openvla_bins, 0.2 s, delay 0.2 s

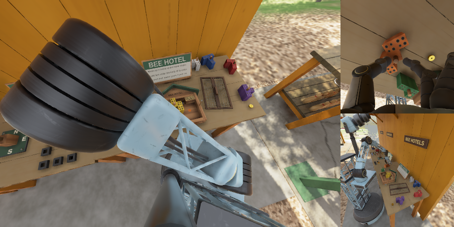R -349 -72 750, 5 38 92, 77 -60 21, 30, tips 0 -28 175, 30 124 157, 0 25 178, -30 125 157. Base. Camera 759, 0 -41 -91

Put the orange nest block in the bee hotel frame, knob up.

128 130 130 128 128 128 48 128 129 128 128 128 128 128 127 128 128 128 128 128 128 128
